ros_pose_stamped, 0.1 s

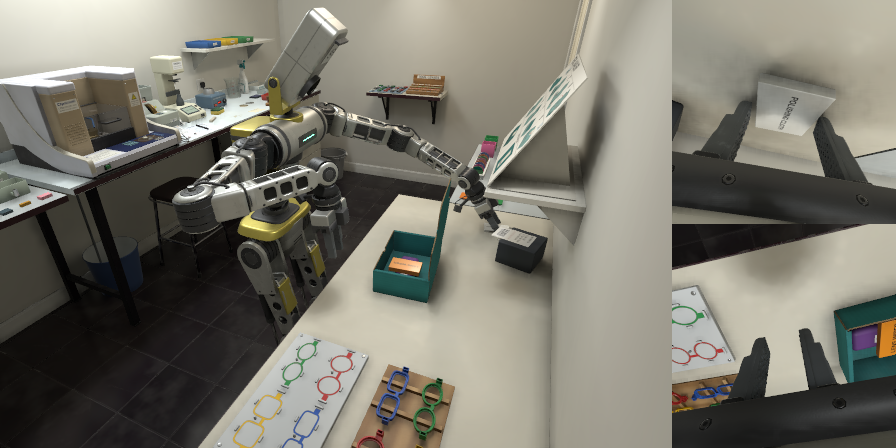R 326 -286 181, 14 0 -99, 0 100 0, 30. L 691 310 17, 59 7 -81, -12 99 0, 62. Base. Camera 693 -1082 736, -36 80 -48, 91 41 -2
right_pose: {position: {x: 0.3265, y: -0.2862, z: 0.1809}, orientation: {x: -0.002, y: 0.998, z: 0.001, w: 0.068}}
right_gripper: {position: 0.0304}
left_pose: {position: {x: 0.6910, y: 0.3103, z: 0.0169}, orientation: {x: -0.057, y: 0.949, z: 0.019, w: 0.310}}
left_gripper: {position: 0.0622}
base: {forward: 0.0000, left: 0.0000, turn_left: 0.000}

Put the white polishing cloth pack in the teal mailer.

right_pose: {position: {x: 0.3265, y: -0.2863, z: 0.1809}, orientation: {x: -0.002, y: 0.998, z: 0.001, w: 0.068}}
left_pose: {position: {x: 0.6909, y: 0.3104, z: 0.0169}, orientation: {x: -0.058, y: 0.949, z: 0.019, w: 0.310}}
left_gripper: {position: 0.0512}
base: {forward: -0.0001, left: -0.0001, turn_left: 0.000}
